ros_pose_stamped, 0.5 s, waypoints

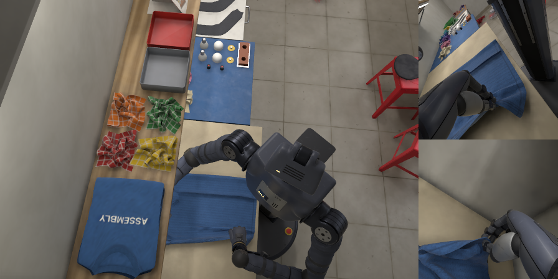R 587 -278 106, 19 12 -97, 82 53 23, 0, tips 15 44 121, 22 57 125, 4 58 124, -13 53 122, -28 55 110. L 257 8 79, -3 -3 -100, 74 67 -5, 0, tips 14 -41 126, 22 -51 126, 4 -50 127, -13 -47 122, -28 -49 109. Base. Camera 541 49 1784, -29 -27 -92, -70 72 1
right_pose: {position: {x: 0.5868, y: -0.2776, z: 0.1065}, orientation: {x: 0.474, y: 0.873, z: 0.101, w: 0.056}}
right_gripper: {position: 0.0000}
right_thumb: {thumb_x: 0.0155, thumb_y: 0.0435, thumb_z: 0.1213}
right_index: {index_x: 0.0220, index_y: 0.0570, index_z: 0.1252}
right_middle: {middle_x: 0.0037, middle_y: 0.0576, middle_z: 0.1239}
right_ring: {ring_x: -0.0126, ring_y: 0.0532, ring_z: 0.1219}
right_little: {little_x: -0.0280, little_y: 0.0553, little_z: 0.1096}
left_pose: {position: {x: 0.2573, y: 0.0079, z: 0.0787}, orientation: {x: -0.407, y: -0.913, z: 0.022, w: 0.009}}
left_gripper: {position: 0.0000}
left_thumb: {thumb_x: 0.0141, thumb_y: -0.0409, thumb_z: 0.1259}
left_index: {index_x: 0.0220, index_y: -0.0506, index_z: 0.1257}
left_middle: {middle_x: 0.0036, middle_y: -0.0503, middle_z: 0.1267}
left_ring: {ring_x: -0.0127, ring_y: -0.0472, ring_z: 0.1219}
left_little: {little_x: -0.0281, little_y: -0.0494, little_z: 0.1095}
base: {forward: 0.0000, left: 0.0000, turn_left: 0.000}

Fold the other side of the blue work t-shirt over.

right_pose: {position: {x: 0.5349, y: -0.3179, z: 0.1098}, orientation: {x: 0.475, y: 0.874, z: 0.087, w: 0.048}}
right_thumb: {thumb_x: 0.0176, thumb_y: 0.0553, thumb_z: 0.1164}
right_index: {index_x: 0.0207, index_y: 0.0460, index_z: 0.1211}
right_middle: {middle_x: 0.0040, middle_y: 0.0542, middle_z: 0.1224}
right_little: {little_x: -0.0278, little_y: 0.0558, little_z: 0.1096}
left_pose: {position: {x: 0.2417, y: -0.0043, z: 0.0854}, orientation: {x: -0.416, y: -0.909, z: -0.002, w: -0.003}}
left_thumb: {thumb_x: 0.0177, thumb_y: -0.0689, thumb_z: 0.1143}
left_index: {index_x: 0.0198, index_y: -0.0358, index_z: 0.1191}
left_middle: {middle_x: 0.0047, middle_y: -0.0411, middle_z: 0.1218}
left_ring: {ring_x: -0.0127, ring_y: -0.0474, ring_z: 0.1218}
left_little: {little_x: -0.0280, little_y: -0.0502, little_z: 0.1095}
